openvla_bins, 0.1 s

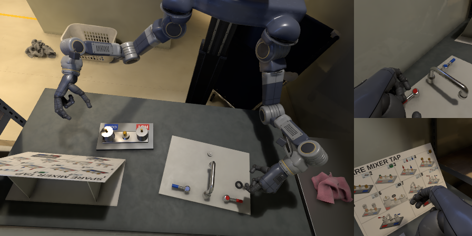R -377 -28 689, 41 83 37, -72 55 -42, 67, tips 15 6 125, 23 88 126, 7 88 125, -10 40 66, -21 39 59. L 276 235 705, -49 24 84, 52 -69 50, 28, tips 16 -17 107, 16 -77 108, 6 -44 74, -10 -40 66, -21 -39 60. Base. Camera 828, 12 -51 -85

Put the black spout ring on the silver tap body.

128 128 128 128 128 128 180 128 128 128 128 128 128 128 128 128 128 128 128 128 128 128 133 138 142 127 134 130 77 128 128 128 128 128 128 128 128 128 128 128 128 128 128 128 128 128 128
